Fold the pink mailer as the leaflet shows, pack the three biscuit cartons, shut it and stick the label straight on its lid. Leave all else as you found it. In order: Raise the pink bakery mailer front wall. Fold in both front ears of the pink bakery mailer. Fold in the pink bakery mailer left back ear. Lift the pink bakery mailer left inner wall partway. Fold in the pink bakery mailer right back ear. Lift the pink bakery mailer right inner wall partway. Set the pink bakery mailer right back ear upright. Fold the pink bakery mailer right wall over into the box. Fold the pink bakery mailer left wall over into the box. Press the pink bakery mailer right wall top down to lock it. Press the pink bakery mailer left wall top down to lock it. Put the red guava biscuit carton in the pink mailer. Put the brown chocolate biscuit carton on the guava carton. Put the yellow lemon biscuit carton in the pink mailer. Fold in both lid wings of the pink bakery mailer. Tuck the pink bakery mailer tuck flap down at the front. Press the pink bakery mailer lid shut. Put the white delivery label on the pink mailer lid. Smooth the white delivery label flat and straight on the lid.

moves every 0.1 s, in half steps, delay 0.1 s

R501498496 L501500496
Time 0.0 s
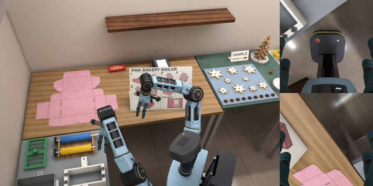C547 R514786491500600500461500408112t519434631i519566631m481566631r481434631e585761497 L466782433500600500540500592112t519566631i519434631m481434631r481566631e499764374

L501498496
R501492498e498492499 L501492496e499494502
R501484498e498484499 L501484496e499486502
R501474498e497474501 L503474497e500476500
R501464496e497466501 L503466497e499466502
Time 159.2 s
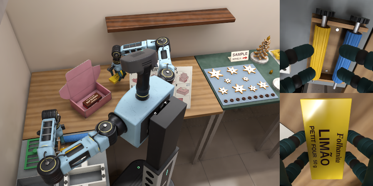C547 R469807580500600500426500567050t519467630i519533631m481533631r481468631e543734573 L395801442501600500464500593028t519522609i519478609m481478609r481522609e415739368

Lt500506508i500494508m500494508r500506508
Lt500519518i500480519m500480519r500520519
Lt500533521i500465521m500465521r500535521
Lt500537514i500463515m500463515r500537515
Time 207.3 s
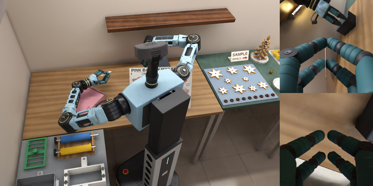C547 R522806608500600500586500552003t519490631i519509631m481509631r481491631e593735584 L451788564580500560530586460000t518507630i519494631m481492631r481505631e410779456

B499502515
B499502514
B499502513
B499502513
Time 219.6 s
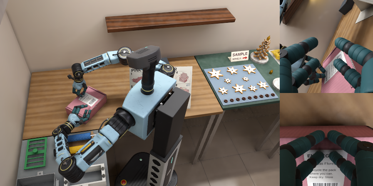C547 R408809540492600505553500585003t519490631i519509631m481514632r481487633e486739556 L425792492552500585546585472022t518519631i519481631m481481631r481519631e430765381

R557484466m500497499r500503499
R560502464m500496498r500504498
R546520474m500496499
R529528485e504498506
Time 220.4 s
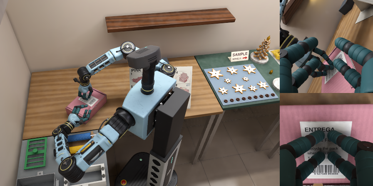C547 R417811534491599505553500585003t519490631i519509631m481509631r481490631e490735562 L426792492552500585546585473022t518519631i519481631m481481631r481519631e430764381

R507492498
R510476495
R524468487m500502501
R537470480m500501500
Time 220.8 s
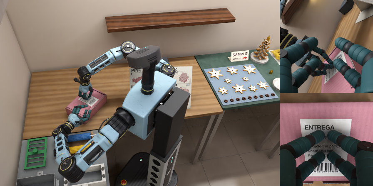C547 R419809533491599505553500585003t519490631i519509631m481509631r481490631e491733562 L426792492552500585546585473022t518519631i519481631m481481631r481519631e430765381

R546490474
R543510475
R530524483
R519528490
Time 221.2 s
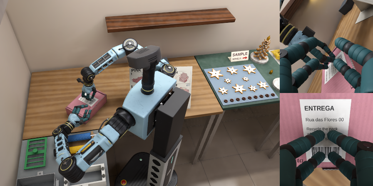C547 R425809529491599505553500585003t519490631i519509631m481510631r481490631e493731564 L426792492552500585546585473022t518519631i519481631m481481631r481519631e430765381

R510524497
R507518498
R504510499
R504506499
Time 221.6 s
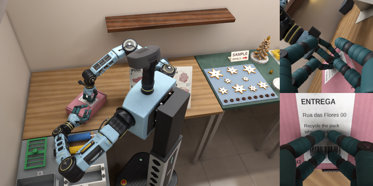C547 R426812529491599505553500585003t519490631i519509631m481510631r481491631e492732564 L426792492552500585546585473022t518519631i519481631m481481631r481519631e430764381

R504490499
R502468501
R499444502
R499430504
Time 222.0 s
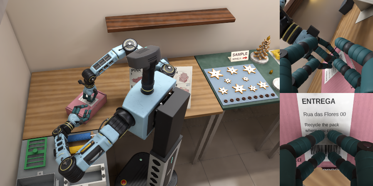C547 R426808529491599505553500585003t519490631i519509631m481510631r481490631e493730565 L426792492552500585546585473022t518519631i519481631m481481631r481519631e430765381

R499444502
R501466503
hold
hold
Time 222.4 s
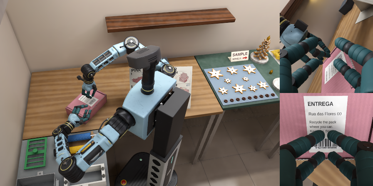C547 R425801529491599505553500585003t519490631i519509631m481510631r481490631e494728565 L426792492552500585546585473022t518519631i519481631m481481631r481519631e430765381

hold
hold
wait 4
R519480537t500488500i500513500m500512500r500488500 L500492487501500503500t500511500i500489500m500488500r500511500
R533462574t500477500i500525500m500524500r500476500 L498484476502500505500t500523500i500477500m500476500r500523500
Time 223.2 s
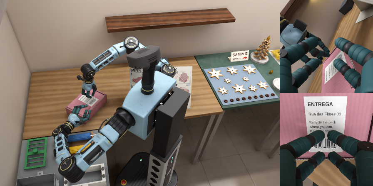C547 R425801530491599505553500585003t519490631i519509631m481510631r481490631e494727565 L426792492552500585546585473023t518519631i519480631m481481631r481519631e430765381

R546450608t500473501i500533500m500532500r500468500 L498478465505500508500t500522500i500477500m500477500r500523500
R550450625t500476500 L499476463505502510500m500484499
R551460634e579486557 L497476461507502511500r500508499
R550470642 L495478460507502509500
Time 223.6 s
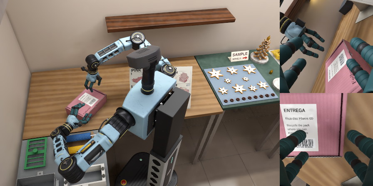C547 R431794546490599505553501585062t519461632i519539632m481539631r481461632e503725573 L425789486552500585542587474067t518542631i519458631m481459631r481541632e431760378

R549478646 L495478460507502509500t500501500
R548482643i500501500 L497478463505502508500
R536488607 L500484472
R522494561 L502490484
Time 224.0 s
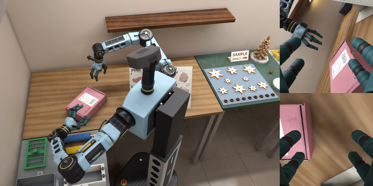C547 R438790569491599505553501585070t519457631i519543631m481543631r481457631e516725582 L424786480553500585537590477070t518543631i519457631m481457631r481543631e433753376

hold
hold
hold
hold
